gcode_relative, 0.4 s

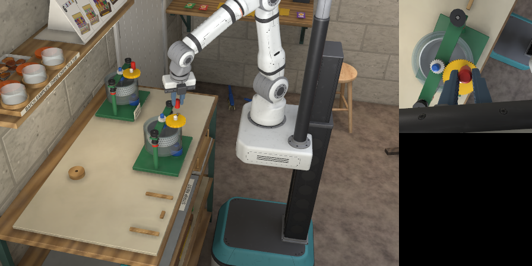R 394 253 261, 12 -20 -97, -89 -45 -1, 18. Base. Camera 84 1625 1166, 13 -79 -60, -99 -17 1

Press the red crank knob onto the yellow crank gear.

G91 G1 X-0.2 Y-0.9 Z-17.1 A0.0 B0.0 C0.0 S9.5
